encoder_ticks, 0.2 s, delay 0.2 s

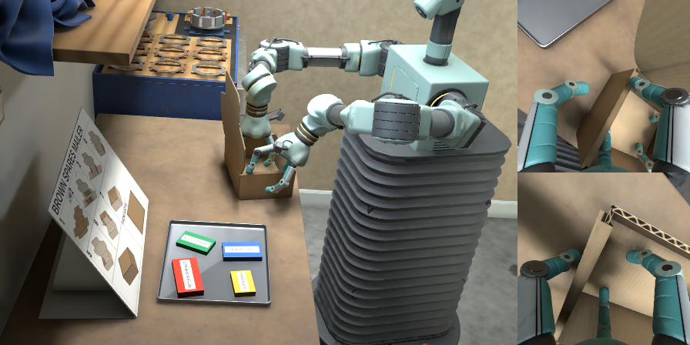R joints 87 17 -84 90 -135 122 127, 505 -49 869, -1 -6 -100, 9 99 -6, 76, tips 0 -47 147, 39 23 147, -40 24 147. L joints 115 36 -120 127 -142 78 56, 518 151 916, 57 -3 -82, 76 -36 54, 65, tips 0 49 146, 28 -16 145, -36 -17 146. Torso joints 271. Base. Camera 922 1489 1787, -24 -82 -52, -97 23 8
3043,2237,1088,3074,513,3431,3492,76,0,-47,147,39,23,147,-40,24,147,3358,2458,686,3495,433,2941,2681,65,0,49,146,28,-16,145,-36,-17,146,271,0,0,2048

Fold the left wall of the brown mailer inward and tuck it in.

3037,2229,1073,3065,504,3430,3493,80,0,-47,147,43,29,148,-42,20,148,3337,2447,675,3477,441,2935,2669,57,0,42,146,31,-18,146,-30,-17,145,270,0,0,2048
